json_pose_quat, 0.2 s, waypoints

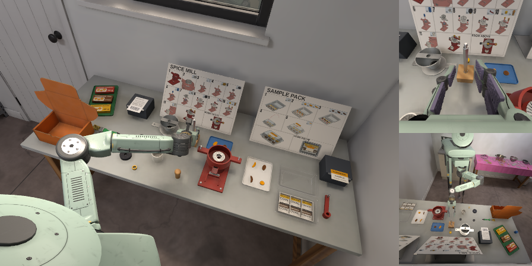R 814 -291 143, 79 -22 -57, -27 -96 0, 42. Base. Camera 37 -222 1004, 66 -9 -74, -6 -100 7
{"arm": {"position": [0.814, -0.291, 0.143], "rotation": [0.062, 0.878, -0.122, 0.458], "gripper": 0.042}, "base": [0.000, 0.000, 0.000]}

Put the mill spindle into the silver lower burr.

{"arm": {"position": [0.838, -0.295, 0.125], "rotation": [0.077, 0.874, -0.151, 0.456]}}
